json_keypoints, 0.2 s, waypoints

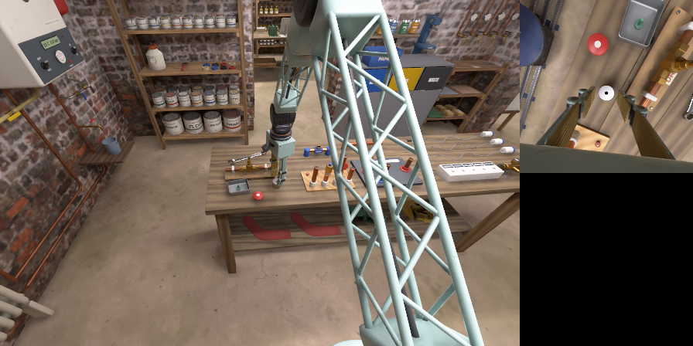R 826 48 69, 0 0 -100, 95 31 0, 58. Camera 62 203 816, 73 -7 -68, -9 -100 0
{"arm": {"points": [825.6, 47.7, 189.1, 788.7, 35.8, 69.1, 862.6, 60.3, 69.2]}}

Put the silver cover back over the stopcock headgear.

{"arm": {"points": [825.8, 47.7, 165.6, 788.9, 35.8, 45.6, 862.7, 60.2, 45.6]}}
